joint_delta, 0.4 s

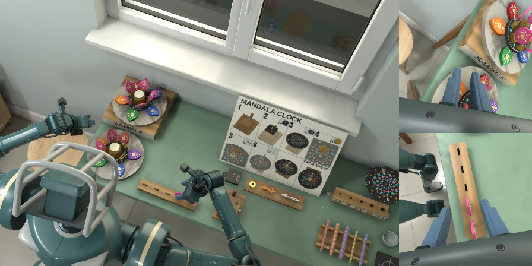R joints 31 62 -38 120 -91 78 -45, 369 -195 112, 0 50 -87, 100 -1 0, 48. L joints 29 57 -36 122 -135 69 74, 487 239 124, 59 -19 -78, 29 -86 42, 16. Torso joints 363. Base. Camera -296 -405 1759, 48 13 -87, 36 -93 7

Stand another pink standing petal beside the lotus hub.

R498494495497491498501500 B500500500
